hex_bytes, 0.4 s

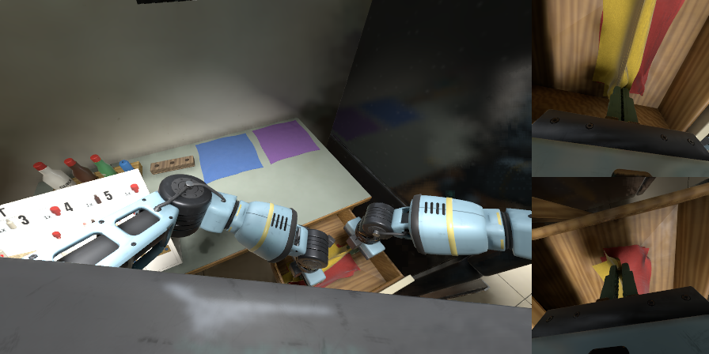R 295 667 239, 0 100 1, 40 0 -92, 8. L 113 668 162, 1 100 -2, 40 -2 -92, 2. Base. Head 5 50. Camera 1406, 0 77 64, 100 0 0

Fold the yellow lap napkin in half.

7F26985FB800800800F467F36A15F0800800800FDF800800800800800
